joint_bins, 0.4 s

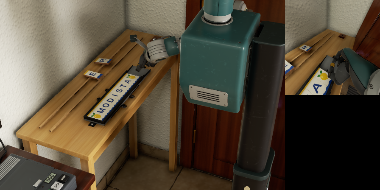R joints -4 62 -24 108 4 -71 136, 470 -430 42, 50 4 -87, 13 -99 3, 3, tips 18 34 106, 18 58 108, 6 45 63, -10 42 56, -22 42 51. Torso joints 783. Base. Camera -217 1095 1082, 33 -75 -58, -92 -39 -2

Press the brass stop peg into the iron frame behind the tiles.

130 126 127 125 127 129 126 0 128 128 128 128 128 128 128 128 128 128 128 128 128 128 128 128 128 128 128
